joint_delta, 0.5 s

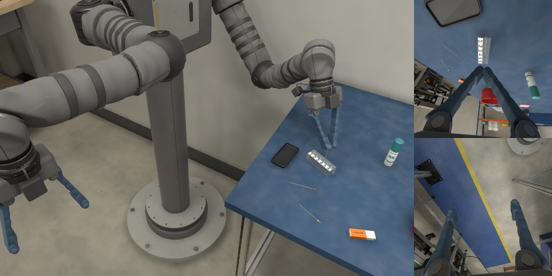R joints 99 2 83 85 41 120 51, 441 -615 223, 0 0 -100, 0 100 0, 124. L joints 39 1 -18 98 143 135 137, 643 93 90, 45 -14 -88, 30 96 0, 0. Camera 919 -661 784, -53 51 -68, 70 72 0

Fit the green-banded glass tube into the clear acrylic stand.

L487492508497500480502499
